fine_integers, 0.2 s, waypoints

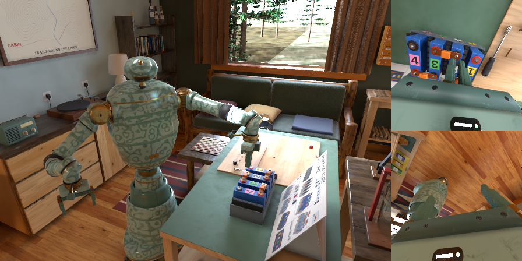R 373 -430 49, -9 0 -100, 0 -100 0, 110. L 636 273 176, 0 -1 -100, -57 82 -1, 9. Base. Camera 1402 -419 802, -80 44 -41, 49 87 -2
37334,-42980,4881,31341,12,-1451,11000,63572,27325,17613,9341,-29986,115,911,0,0,0

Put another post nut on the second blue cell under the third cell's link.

37344,-42983,4867,31346,13,-1427,11000,63597,27287,17617,9340,-29985,102,31,1,2,-3
